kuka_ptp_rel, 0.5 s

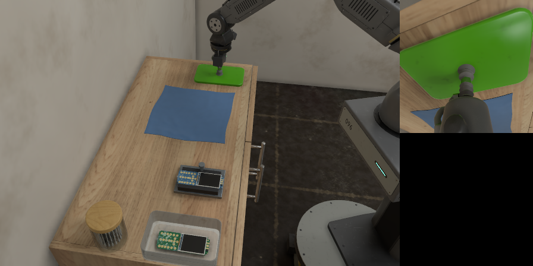R joints 50 60 4 72 -4 48 -110, 457 -434 9, 0 0 -100, -91 42 0, 0. Torso joints 490. Base. Camera 699 586 720, -12 -71 -69, -99 17 0

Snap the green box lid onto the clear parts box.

PTP_REL {A1 0.19, A2 -2.28, A3 0.18, A4 0.85, A5 0.00, A6 1.43, A7 -0.04}
